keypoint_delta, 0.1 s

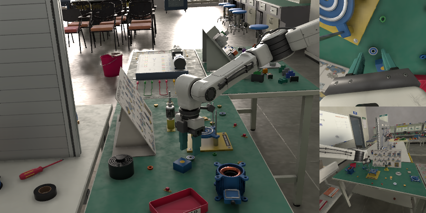R 76 589 1121, -1 100 0, 66 0 -75, 50. Base. Camera 1369, -2 36 93, 100 5 0

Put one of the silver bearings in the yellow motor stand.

R501519500500501499500501499 B500500500
